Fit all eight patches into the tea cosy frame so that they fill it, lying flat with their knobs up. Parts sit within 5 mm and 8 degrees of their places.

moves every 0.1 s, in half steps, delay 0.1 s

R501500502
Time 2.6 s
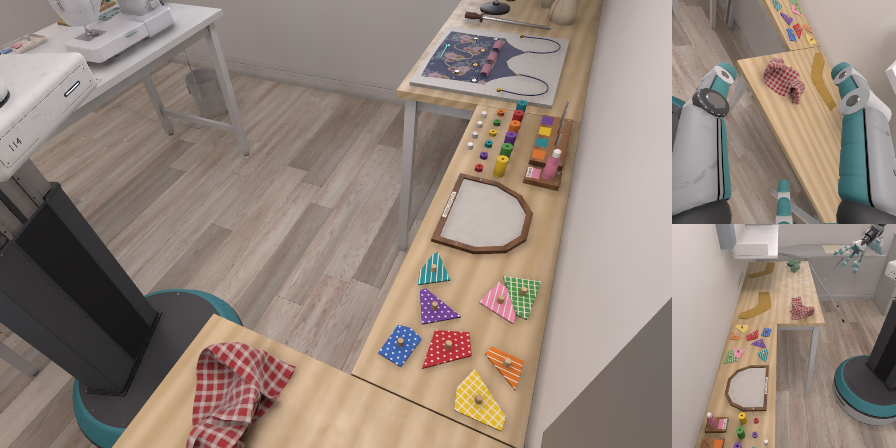C547 R362605310576565498486513402158t500410647i585472647m553573647r447573647l415472647e323478365

B502501500
B508504500
B516508500
R506498504 B525513500
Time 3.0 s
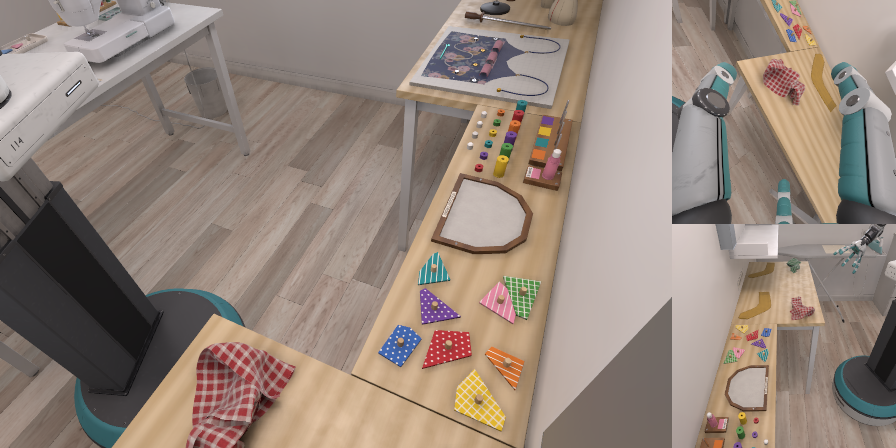C547 R364605310576564498486514402158t500410647i585472647m553573647r447573647l415472647e324478365

B532516500
B539519500
B544522500
B549525500
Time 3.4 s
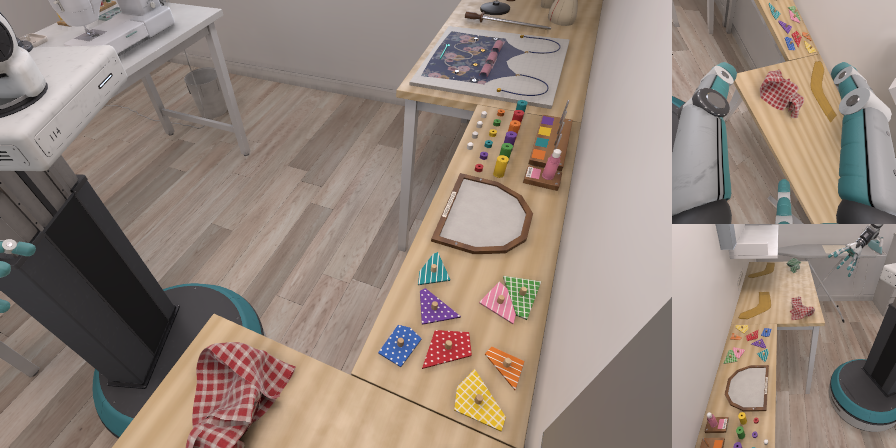C547 R380605316576565498486513402158t500410647i585472647m553573647r447573647l415472647e339478371

B552526500
B554527500
B555528500
B556528499
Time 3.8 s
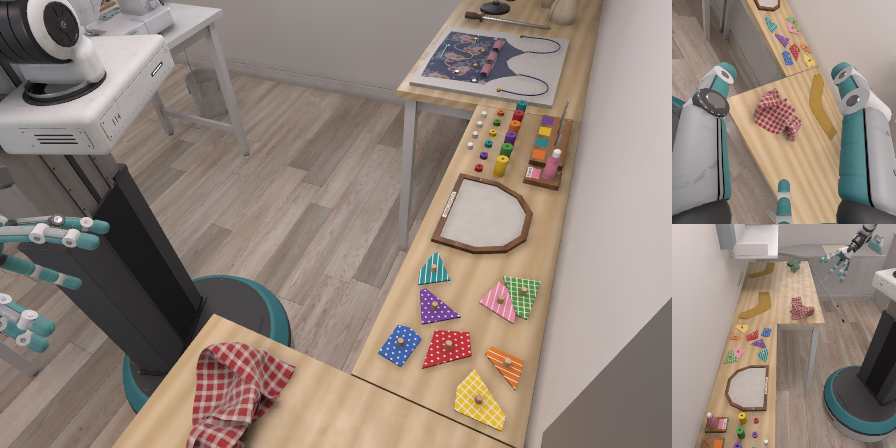C547 R405605326576565498486513402158t500410647i585472647m553573647r447573647l415472647e362478380

B555527499
B552526500
B548525500
B544522500
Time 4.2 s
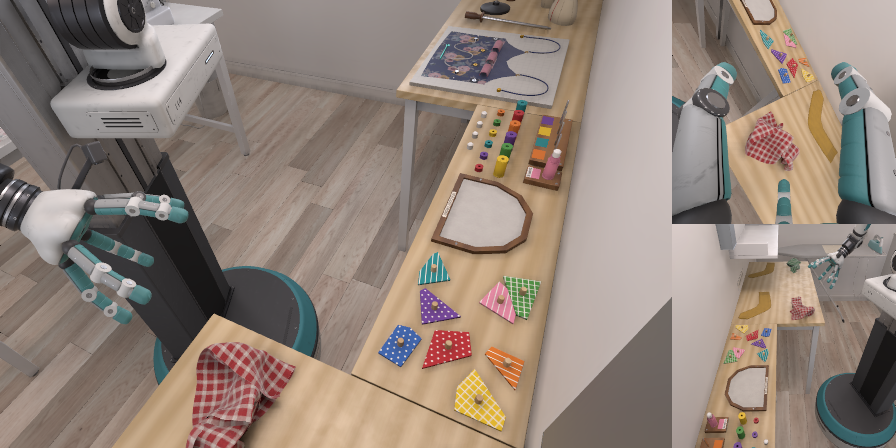C547 R430605335576565498486513402158t500410647i585472647m553573647r447573647l415472647e387478389

B539519500
B532516500
B524512500
B517508500
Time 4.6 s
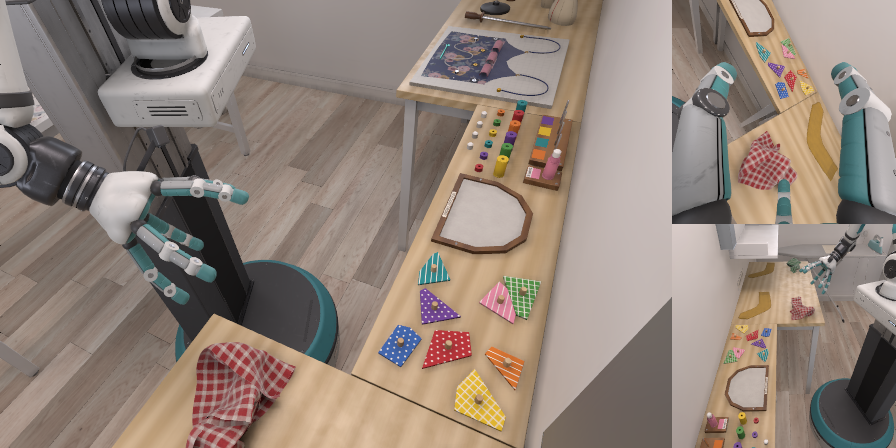C547 R447605342576565498486513402158t500410647i585472647m553573647r447573647l415472647e406478396

B509505500
B505502500
B510501500
B522502501
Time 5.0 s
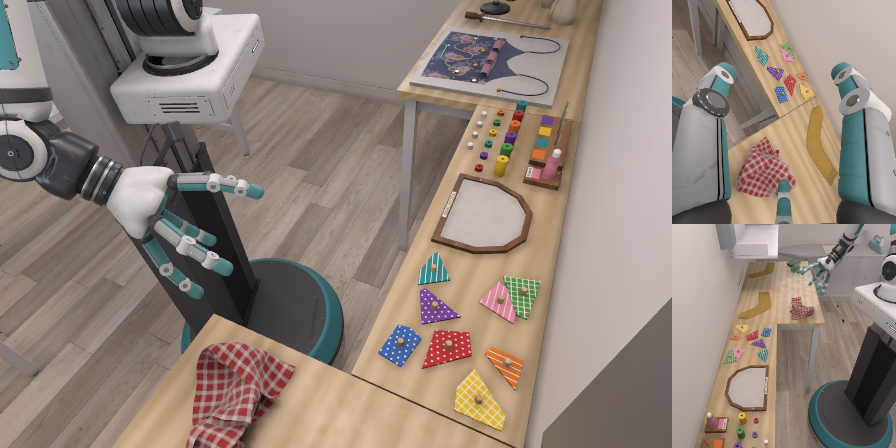C547 R451604343576565498486513402158t500410647i585472647m553573647r447573647l415472647e411478398

B534503501
B543504501
B548505501
B549505501
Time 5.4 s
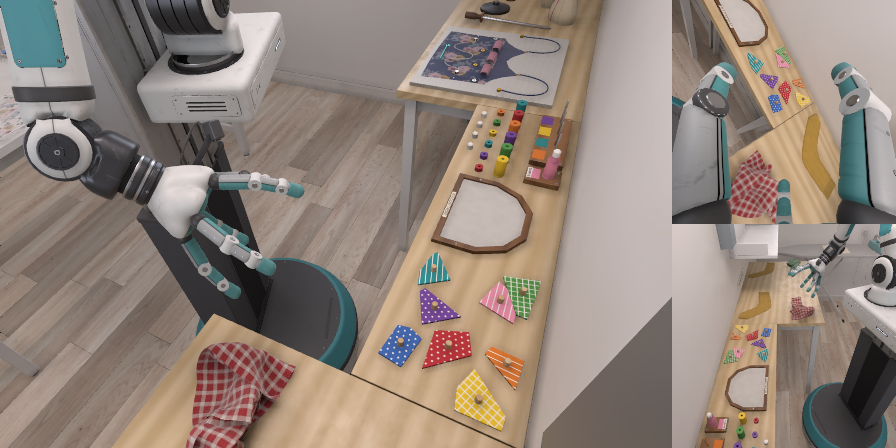C547 R467605343576565498486513402158t500410647i585472647m553573647r447573647l415472647e425478398

B547505501
B542504501
B534504501
B523503501
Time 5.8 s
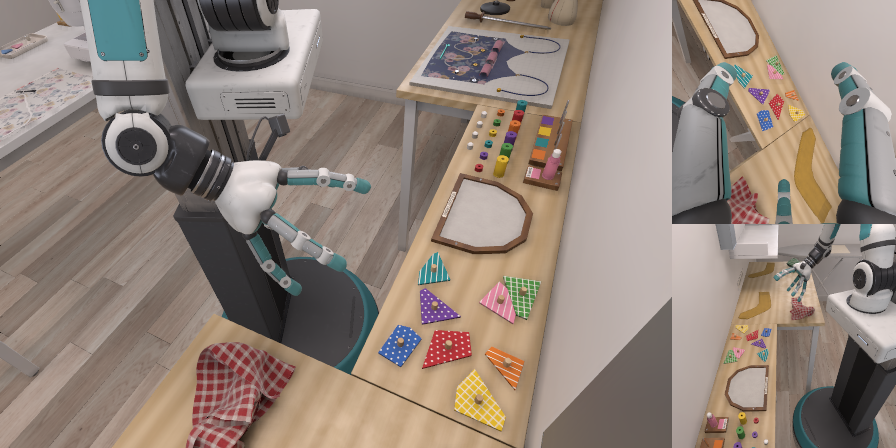C547 R488605343576565499487513402158t500410647i585472647m553573647r447573647l415472647e445478398

B512501501
hold
hold
hold
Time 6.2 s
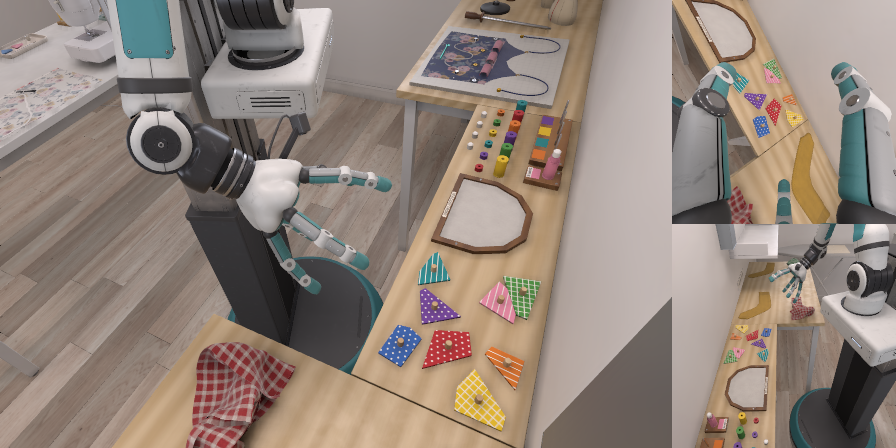C547 R492605343576565499487513402158t500410647i585472647m553573647r447573647l415472647e452478398

hold
hold
Rt500498498i500500499m500500499r500500499l500500499
Rt500505501i493502502m492488504r508488504l513504504
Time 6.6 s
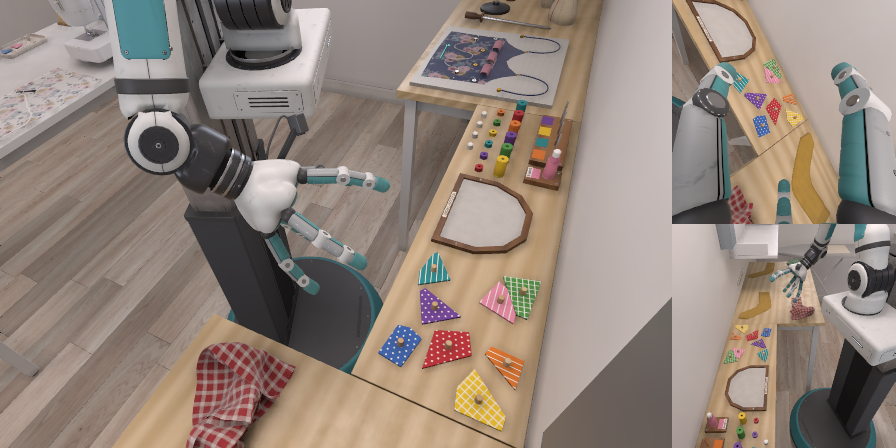C547 R492605343576565499487513402158t500410647i585472647m553573647r447573647l415472647e452478398

Ri493503502l514505504
Rt500508503i491503503m492488504r508488504l514505504
Rt500506502i493502502m491488503r509488503l514505503
Rt500505501i494502501m491488502r509488502l514504502
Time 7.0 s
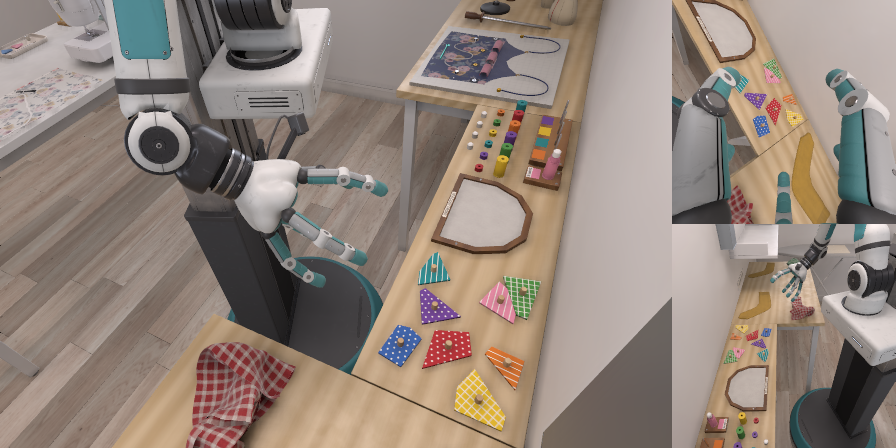C547 R492605343576565499487513402141t500416648i578475649m545561650r455561650l428477650e452478398

Rm491488502r509488502l514504502
Rt500504500i497501500m491488501r509488501l514504501
Rt500505500i497501500m491488500r509488500l514505500
Rt500506500i497501500m491488500r509488500l514505500
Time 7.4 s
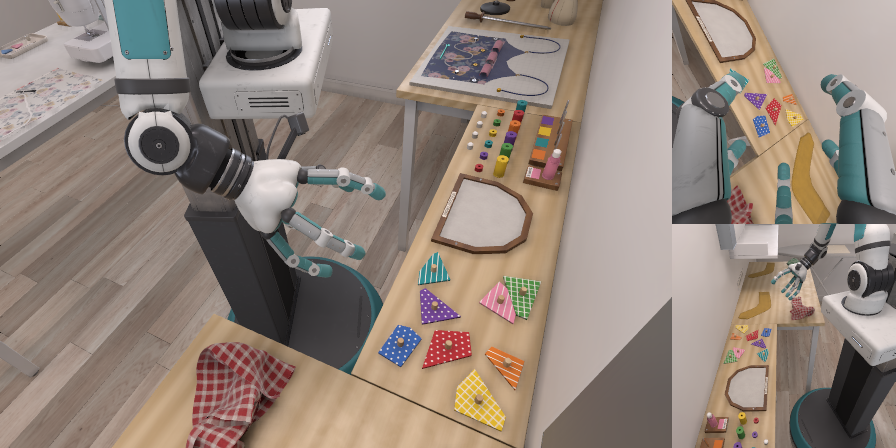C547 R492605343576565499487513402114t500421649i572476649m535547653r465547653l444482653e452478398

Rt500506500i496501500m491489499r509489499l514505499
Rt500507499m492489498r508489498l514504498
Rt500508500i497501500m492489498r508489498l513504498
Rt500509499i497501499m492489497r508489497l513504497
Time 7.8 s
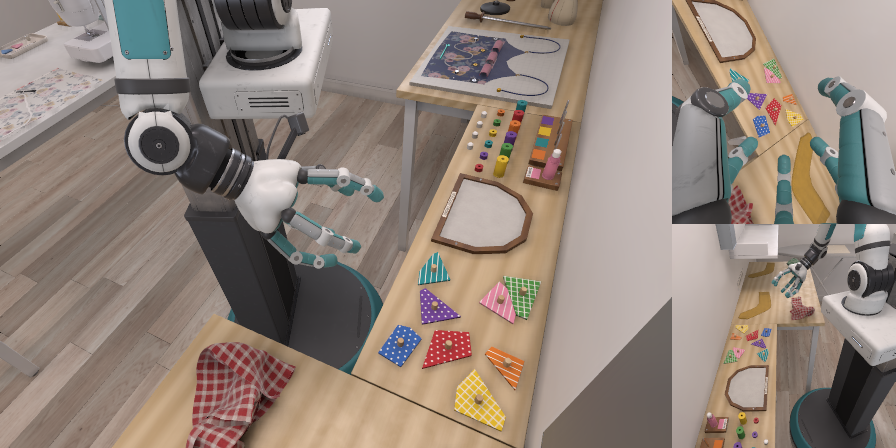C547 R492605343576565499487513402086t500430648i569478649m524534651r476534651l461487651e452478398

Rt500510498i497501499m493490497r508489496l512504497
R501498502i497501499m493491497r508489496l511504497
Ri496501499m494492498r508489495l510503498
Ri495502499m495493498r507490495l508503498
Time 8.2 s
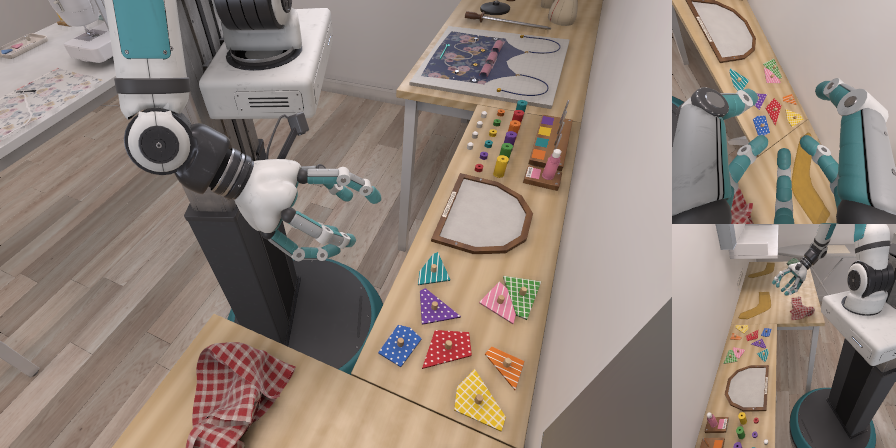C547 R492604343576565499487513402060t500441647i565479649m516523648r485521647l474491648e452478398

Ri495502499r507490494
Ri495502499r507490494
R504498503499500503500i495501499r507490493
R513494504497498508500i497501499r507491493
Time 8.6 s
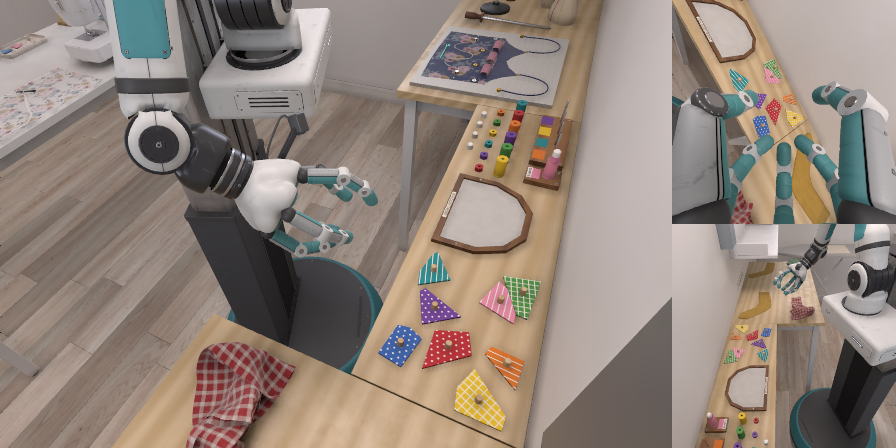C547 R492604343576565499487513402045t500441646i559481647m512517647r493510641l480494647e452478398

R521498503497500521500r506491492
R524508499499508537500r506492492
R528516493499516546500r506492491
R535518489496522549500r506492491
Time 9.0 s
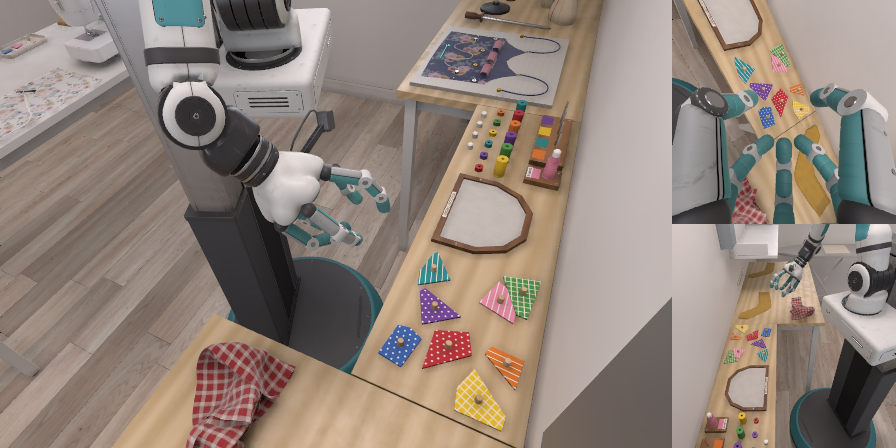C547 R496606343561579495481509402038t500441646i556482647m512517647r500499632l480494647e457475404

R545520486491528545500r505493491
R550520483486530534500r505493490
R554522482480526526500r505493490
R558524482473520518500r504494490
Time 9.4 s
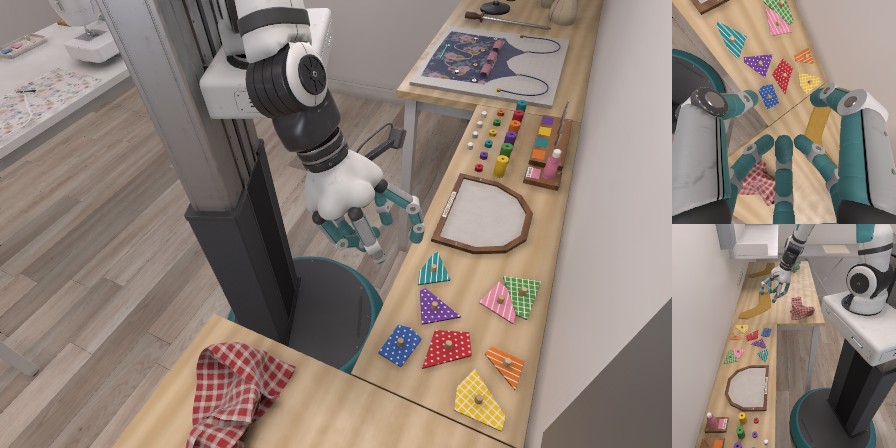C547 R505611339533592479461493408044t500441646i557482647m512517647r506491621l480494647e465473411

R561528483467512515500r504494489
R558530486463500515500r504495489
R554532488462496513500r504495489
R550534488464502505500r502497491
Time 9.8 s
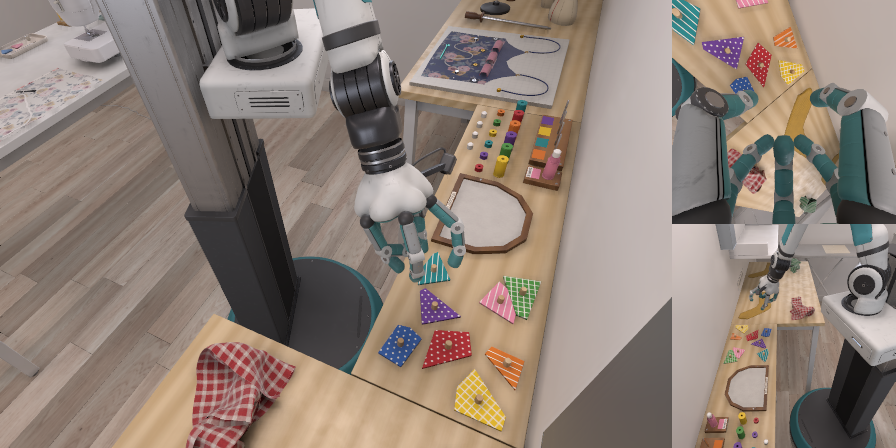C547 R518618334520587454459465416050t500441646i557482647m512517647r511484609l480494647e476476408

R548536489467510492500r501498493
R547538492470518477500r500500495
R546538492475522464500r500500495
R543538492478522453500r500500495
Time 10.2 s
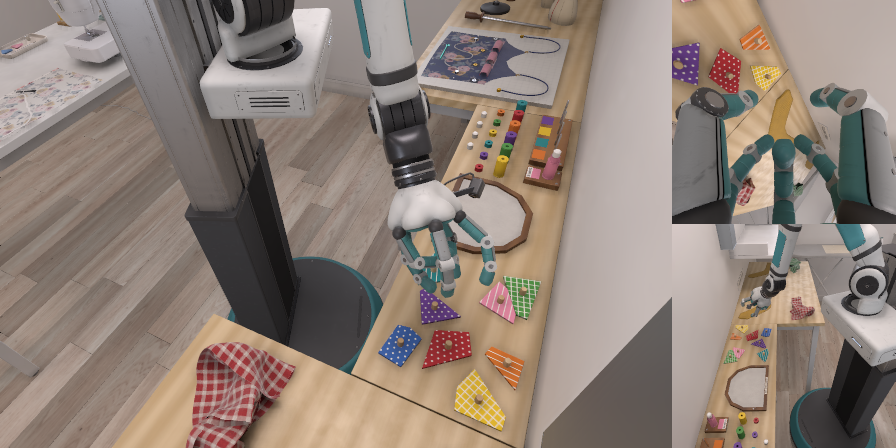C547 R529625331522571433447451430052t500441646i557482647m512517647r513482600l480494647e490484400

R542538494487520444500r500500495
R539542498500518439500r500501496
R536546500511518438500r500501496
R530550502525518440500
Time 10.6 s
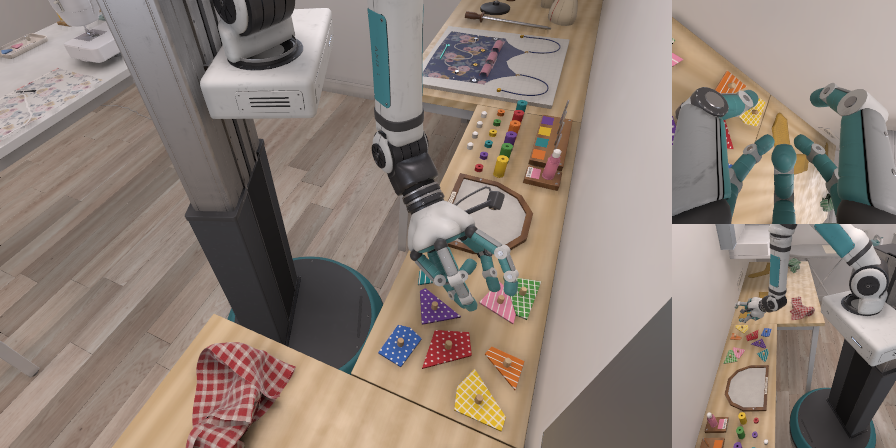C547 R540634330538555425422476443051t500441646i557482647m512517647r513483595l480494647e503497391

R529552503536518443500
R529550503542518445500
R526544502544518446500
R524538503545520448500
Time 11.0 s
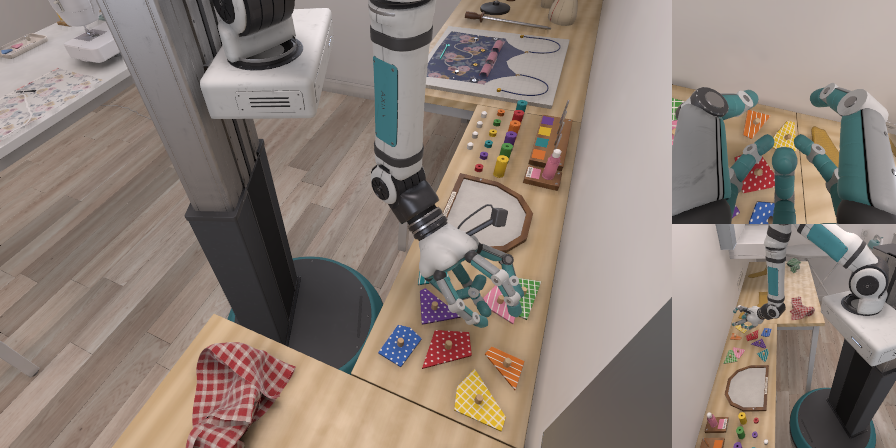C547 R548645331552555434415526455051t500441646i557482647m512517647r513483593l480494647e507509383

R520532503543520453500
R515524503536516461500
R508514503528512472500
R502508499516506483500
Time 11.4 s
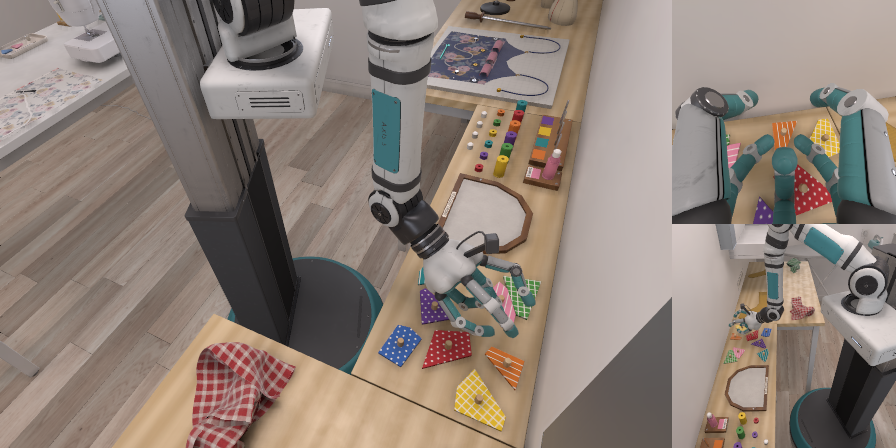C547 R553652332561555443425563480051t500441646i557482647m512517647r513483593l480494647e507516377

R497504499507502492500
R498500501
hold
hold
hold
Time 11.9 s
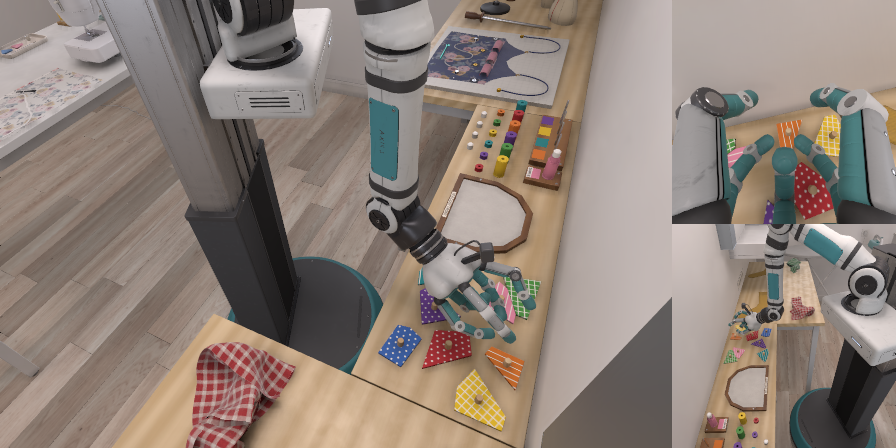C547 R553653331563554445428568485051t500441646i557482647m512517647r513483593l480494647e506518375

hold
hold
R496496500
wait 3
R505514493501500502500
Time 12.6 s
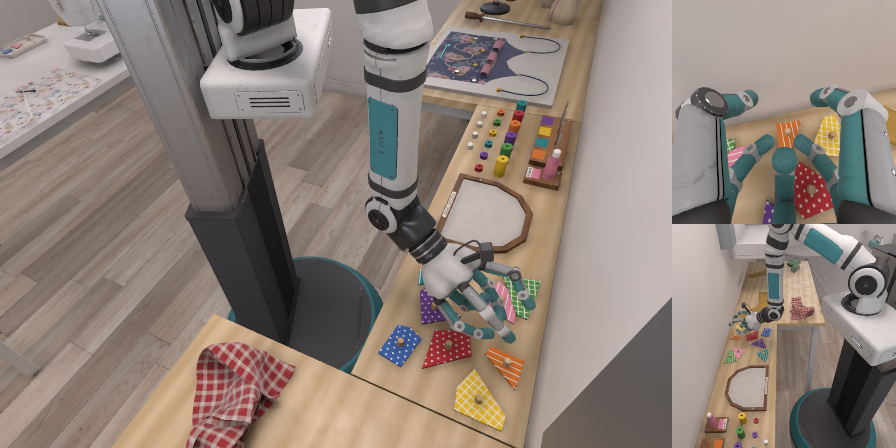C547 R552652331563554445428568485051t500441646i557482647m512517647r513483593l480494647e506517375

R513530482501498502500
R518536477501494502500
R518538477503494501500
R516538478504494503500
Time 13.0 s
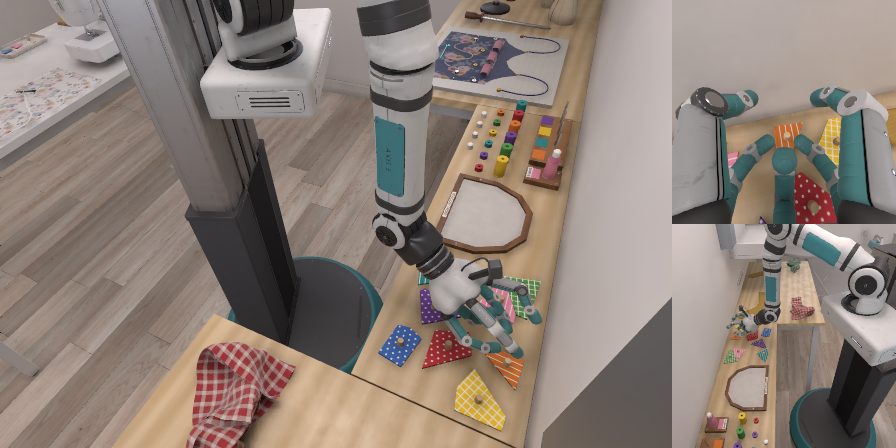C547 R556659327564556447428567483051t500441646i557482647m512517647r513483593l480494647e507523373

R514536479
R511530486501498502500
R506526495500498500500
R500518500
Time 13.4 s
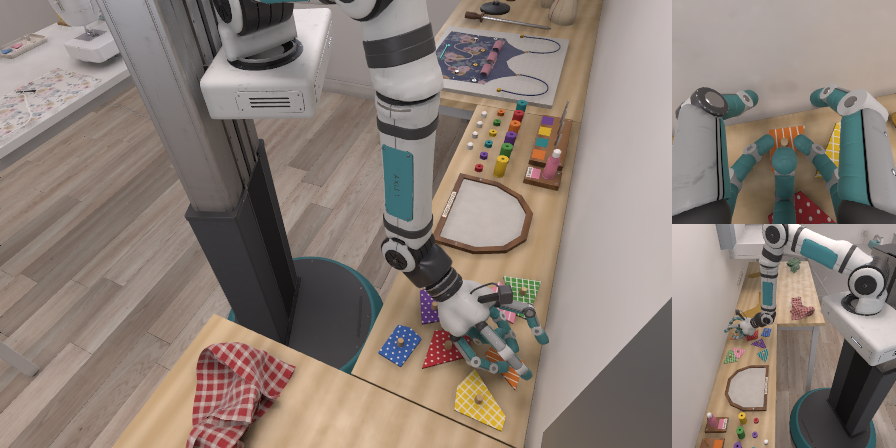C547 R559667323564558450427566483051t500441646i557482647m512517647r513483593l480494647e508530370

R498512501
R498504501
hold
hold
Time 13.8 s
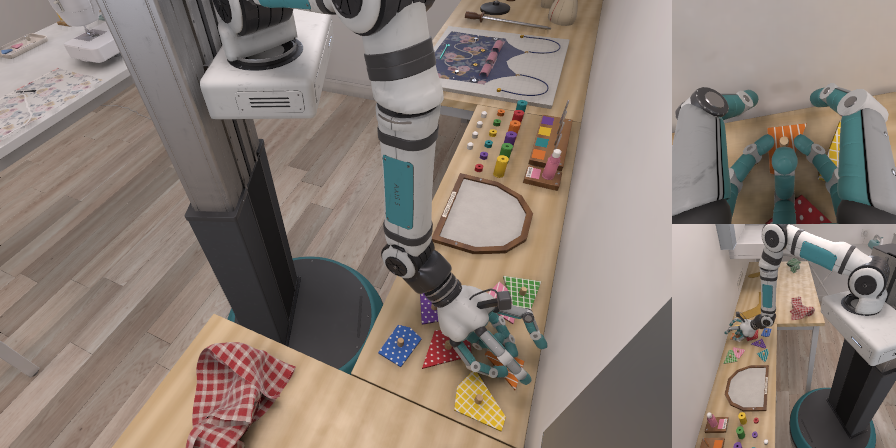C547 R559670323565557450427566482051t500441646i557482647m512517647r513483593l480494647e508534369

Rm497495500l506502500
hold
Rm497495500
Rm497496500l505501500
hold
